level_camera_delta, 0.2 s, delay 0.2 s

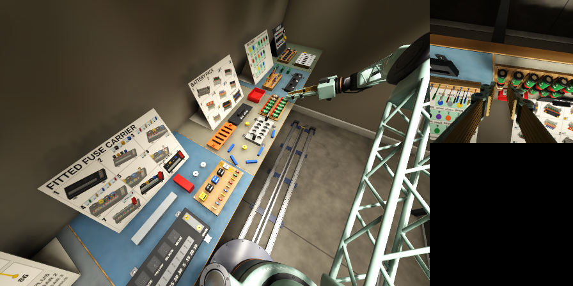R 527 593 858, -68 57 46, -56 0 -83, 29. Base. Camera 1513, 0 80 60, 100 0 0

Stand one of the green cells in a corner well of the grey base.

R500508503 B500500500
